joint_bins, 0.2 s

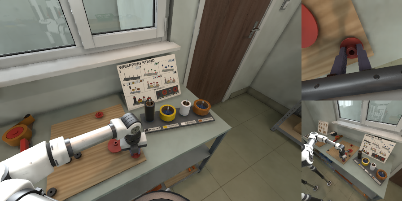R joints -93 91 105 134 100 78 114, 540 152 35, 0 0 -100, 40 -91 0, 22. Torso joints 580. Base. Camera 252 17 657, 72 15 -67, 20 -98 0

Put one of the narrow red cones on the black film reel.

128 128 128 128 128 128 128 35 128 128 128 128
